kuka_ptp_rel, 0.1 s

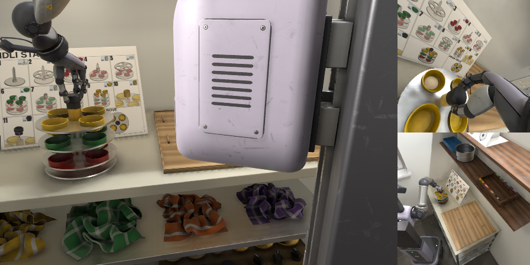R joints 141 6 7 96 127 62 -53, 506 -246 186, 0 0 -100, -4 -100 0, 36, tips 9 14 104, 22 62 106, 7 63 105, -9 36 47. Torso joints 796. Base. Camera -21 400 384, 28 -89 -35, -95 -30 0

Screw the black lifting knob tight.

PTP_REL {A1 2.94, A2 -0.44, A3 0.17, A4 1.44, A5 1.10, A6 1.28, A7 -0.74}
GRIP(46.2)
SET_thumb({thumb_x 1.1, thumb_y -4.3, thumb_z 0.0})
SET_index({index_x -0.4, index_y 4.4, index_z 0.0})
SET_middle({middle_x -0.6, middle_y 4.9, middle_z 0.0})
SET_ring({ring_x 0.0, ring_y -0.5, ring_z 2.0})
